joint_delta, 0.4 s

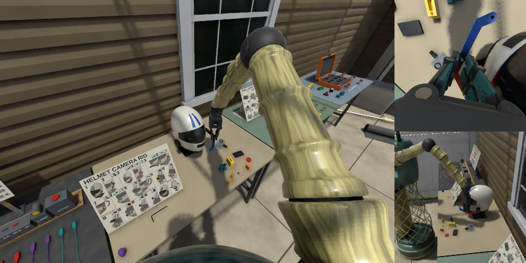R joints 118 10 1 80 -10 -37 15, 862 -333 986, 1 -1 -100, 29 96 0, 16. Torso joints 826. Base. Head -15 40. Camera 133 -23 1684, 74 -19 -64, -26 -97 0

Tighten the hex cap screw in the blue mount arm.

R516516515542453524416500 B500500500
